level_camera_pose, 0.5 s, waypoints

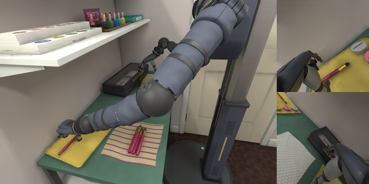R 47 408 982, 0 100 0, -100 0 9, 96, tips 15 -12 123, 21 106 124, 4 106 125, -13 107 122, -28 104 102. L -355 513 506, -34 93 15, 85 37 -37, 43, tips 15 -9 117, 15 -90 124, 6 -44 74, -10 -40 66, -21 -39 60. Base. Camera 1021, -3 50 87, 100 6 0
R512602496500600500400500509096t500500500i500500500m500500500r500500500l500500500 L411628377466593515585537463043t500500500i500500500m500500500r500500500l500500500 B500500500

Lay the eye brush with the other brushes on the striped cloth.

L411630376474596511588529463013t502480489i502523484m500500501
